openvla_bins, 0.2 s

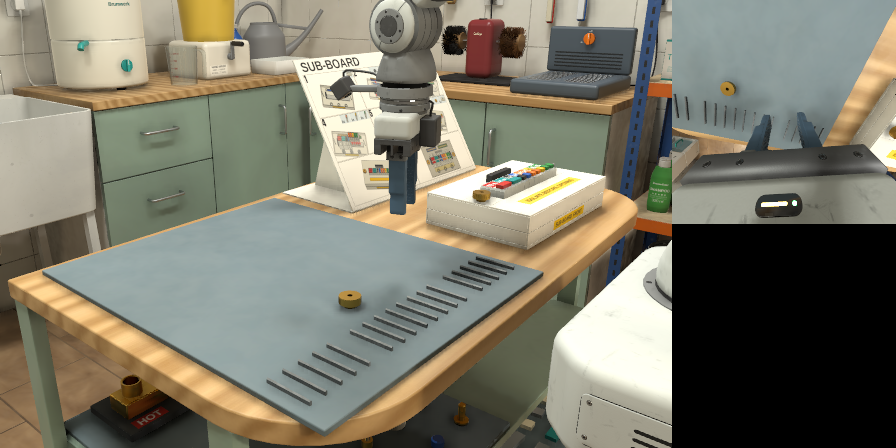R 89 -32 845, 2 94 34, 36 -33 87, 37. Base. Camera 373, -1 -94 -34

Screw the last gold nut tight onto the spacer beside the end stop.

104 138 99 126 97 117 86 128 128 128
